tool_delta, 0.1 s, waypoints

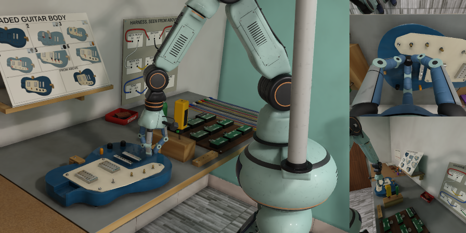R -38 567 1200, -1 100 1, -93 0 -36, 13, tips 0 -14 146, 13 8 146, -12 7 146. Base. Camera 626, 3 34 94, 100 -7 0

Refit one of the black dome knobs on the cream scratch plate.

R523496498500501499487t500518490i477486484m524486483 B500500500
